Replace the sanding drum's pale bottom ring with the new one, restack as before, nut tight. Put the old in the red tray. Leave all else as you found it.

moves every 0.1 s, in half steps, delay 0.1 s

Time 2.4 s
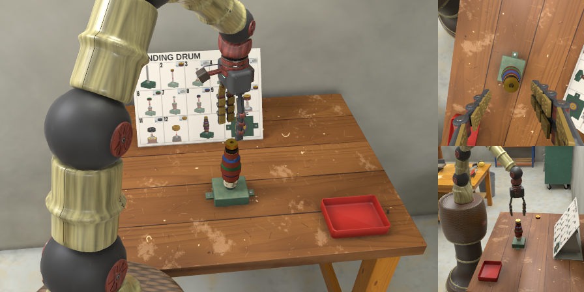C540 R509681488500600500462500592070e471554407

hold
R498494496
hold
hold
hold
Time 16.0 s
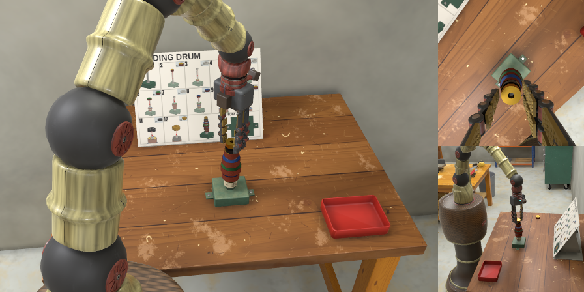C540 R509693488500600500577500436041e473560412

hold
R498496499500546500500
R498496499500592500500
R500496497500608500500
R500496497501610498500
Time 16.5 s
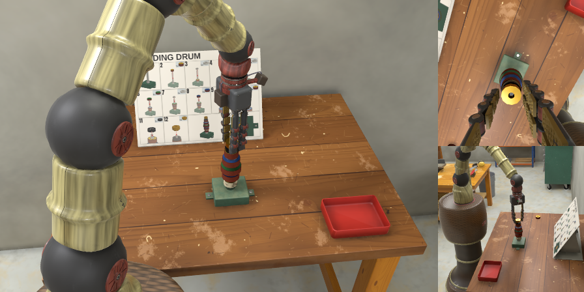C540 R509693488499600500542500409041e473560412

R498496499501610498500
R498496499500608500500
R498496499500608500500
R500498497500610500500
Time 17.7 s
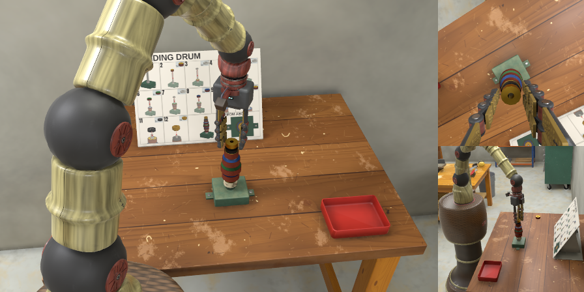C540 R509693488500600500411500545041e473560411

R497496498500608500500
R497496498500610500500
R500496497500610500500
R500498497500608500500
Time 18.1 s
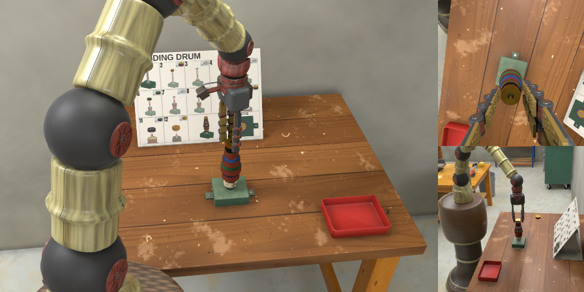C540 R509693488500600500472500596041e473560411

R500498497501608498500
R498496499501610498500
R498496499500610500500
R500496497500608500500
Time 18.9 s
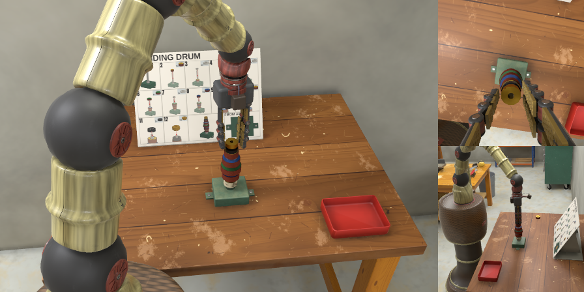C540 R509693488500600500598500521041e473560411

R500498497500562500500
R500498497500522500500
hold
R498496499500500500484
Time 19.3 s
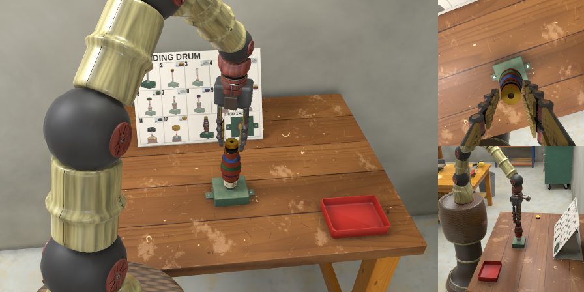C540 R509693488500600499598500483041e473560411

Re504492515
Re505492514
Re504494511
hold
hold
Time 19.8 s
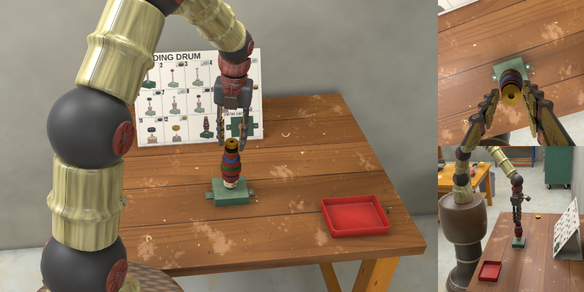C540 R509693488500600500598500483040e473559412

hold
hold
hold
hold
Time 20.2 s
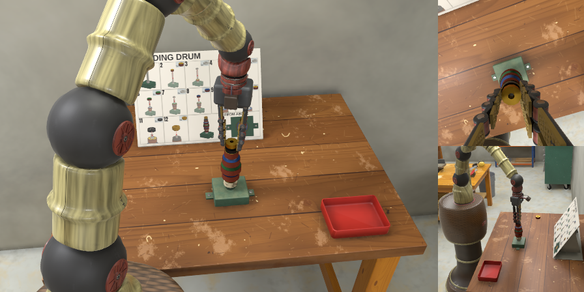C540 R509693488500600500598500483031e473560412

R498498496500492500490
R498498496500454500500
R498498496500414500500
R500498497500396500500
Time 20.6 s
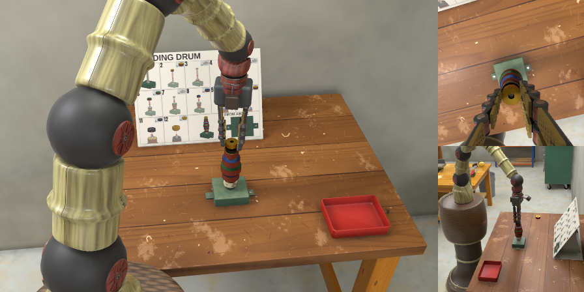C540 R509693488500600500600500497031e473559412

R500498497500392500500
R500498497500390500500
R500498497500390500500
R500498497500390500500
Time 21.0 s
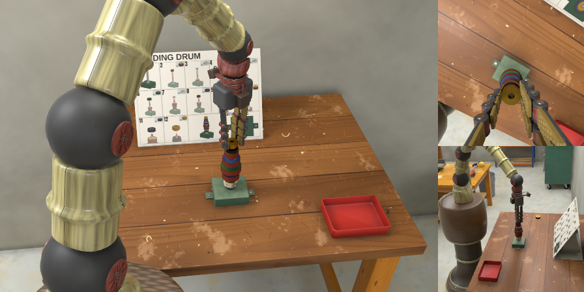C540 R509693488500600500572500570031e473559412

R501498498500390500500
R501498498500392500500
R500498500500392500500
R500498500499390502500
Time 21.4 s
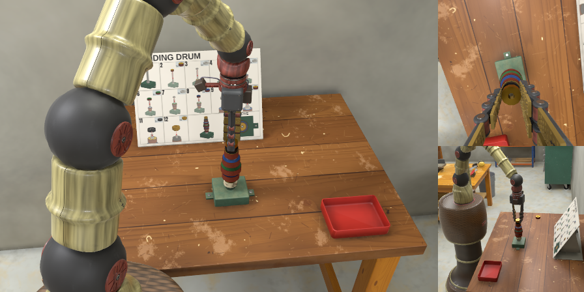C540 R509693488500600500497500600031e473559411

R500498500499390502500
R500498500500392500500
R500498500500392500500
R499498502500390500500
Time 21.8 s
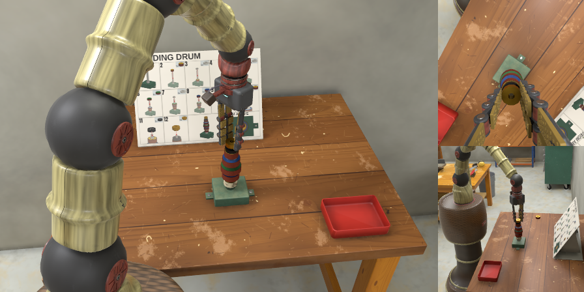C540 R509693488500600500425500566031e473560411

R497498500500390500500
R497498500502390501500
R497498500502390501500
R497498500500392500500
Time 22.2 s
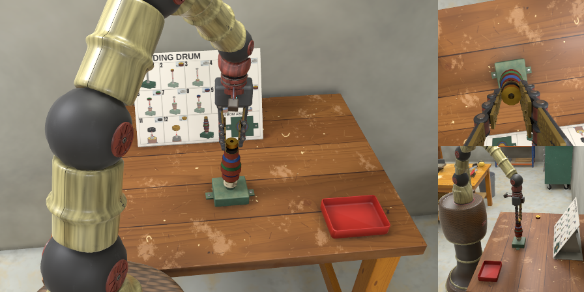C540 R509693488500600500401500490031e473560411

R497498500500392500500
R496498499500390500500
R496498499500390500500
R496498499499390502500
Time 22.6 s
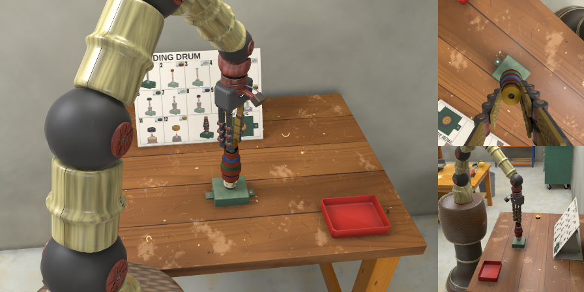C540 R509693488500600500440500420031e473560411

R496498499499392502500
R497496498499392502500
R497496498500390500500
R497496498500390500500
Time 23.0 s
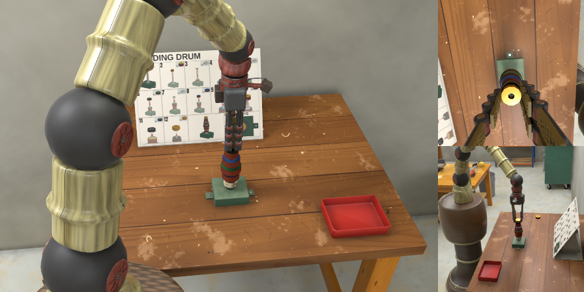C540 R509693488500600500517500402031e473560411

R497496498500398500510
R497498498500436500500
hold
hold
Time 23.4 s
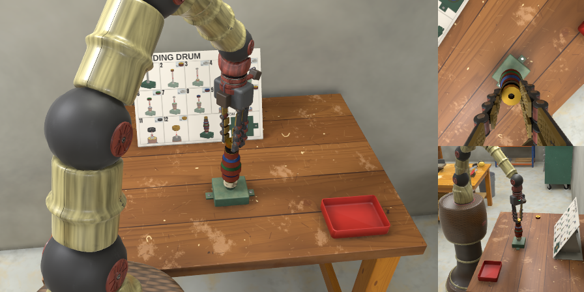C540 R509693488500600500576500435031e473560411

R498496496500500500500
hold
hold
hold
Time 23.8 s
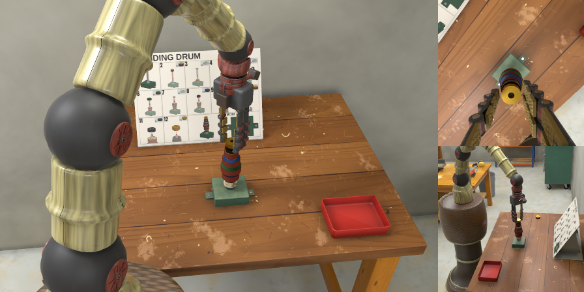C540 R509693488500600500577500436041e473560411

R498498499500546500500
R498498499500592500500
R498496499500608500500
R498496499501608498500
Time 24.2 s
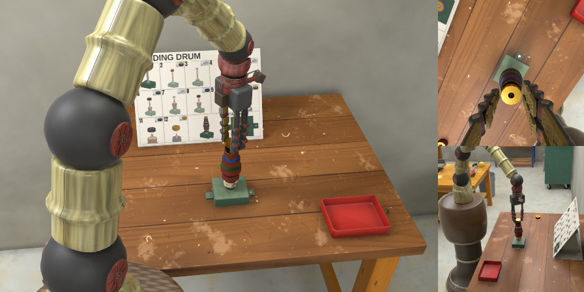C540 R509693488500600500551500414041e473560411

R500496497501610498500
R500496497500610500500
R500496497500610500500
R498498499500608500500
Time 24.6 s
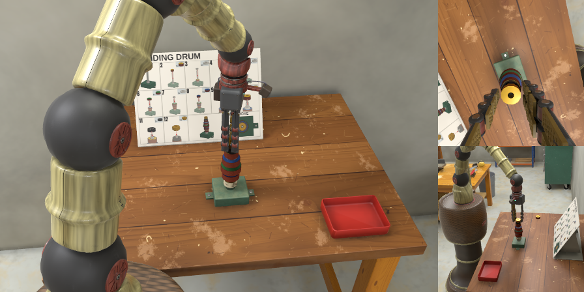C540 R509693488500600500472500404041e473560411

R498498499500608500500
R498496499500610500500
R500496497500610500500
R500496497500608500500
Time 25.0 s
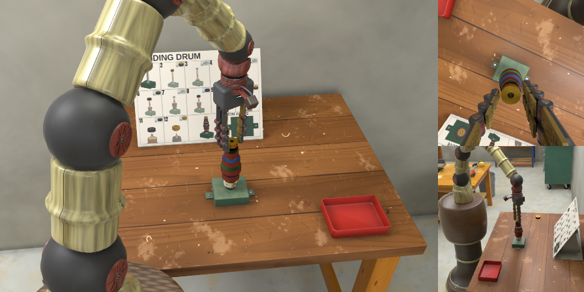C540 R509693488500600500410500455041e473560411

R500498497500608500500
R498498499500610500500
R498498499500610500500
R500496497500608500500
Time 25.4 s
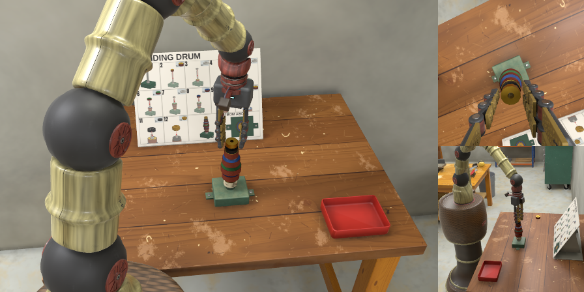C540 R509693488500600500406500535041e473560411

R500496497500608500500
R500496497500610500500
R498498499500610500500
R498498499500608500500
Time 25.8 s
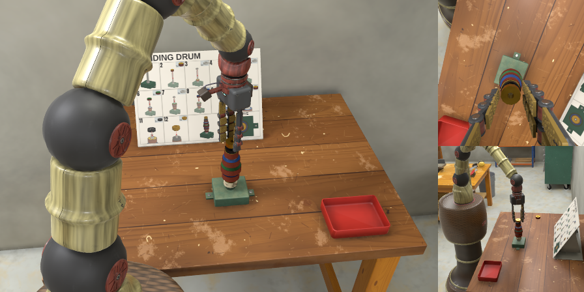C540 R509693488500600500462500593041e473560411

R498496499500608500500
R500496497501608498500
R500496497501610498500
R498496496500610500500
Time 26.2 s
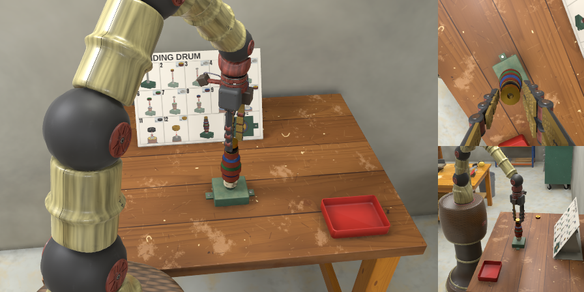C540 R509693488500600500542500591041e473560411

R498496499500608500500
R498498499500608500500
R498498499500610500500
R500496497500602500500
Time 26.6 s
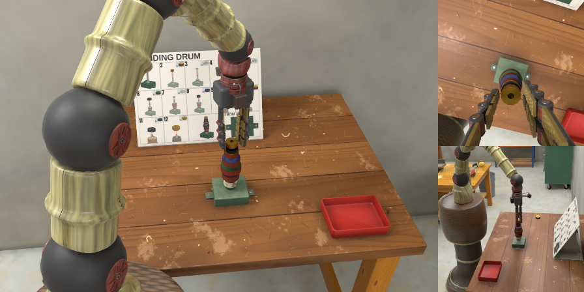C540 R509693488500600500595500531041e473560411

R500496497500562500500
R498496499501522498500
hold
R498496499500500500484
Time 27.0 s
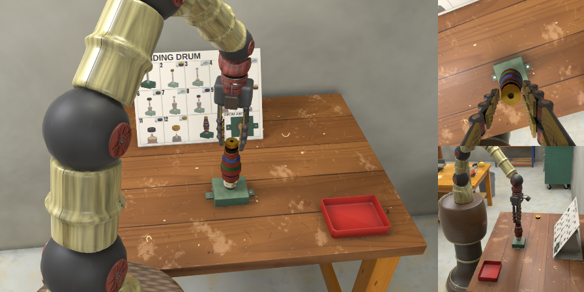C540 R509693488500600500598500482041e473560411

hold
hold
hold
hold
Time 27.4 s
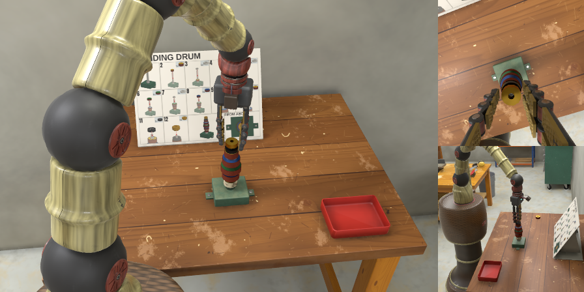C540 R509693488500600500598500482041e473560411

hold
hold
hold
hold
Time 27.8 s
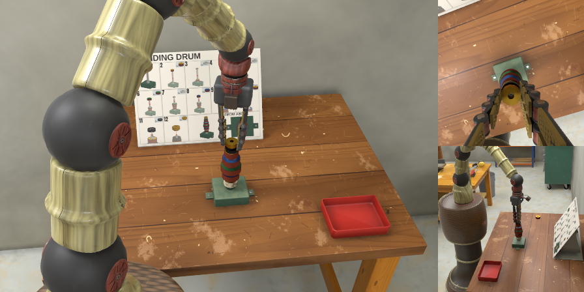C540 R509693488500600500598500482031e473560411

R498498496500500500490
R498498496500492500500
R498498496500454500500
R498498496500414500500
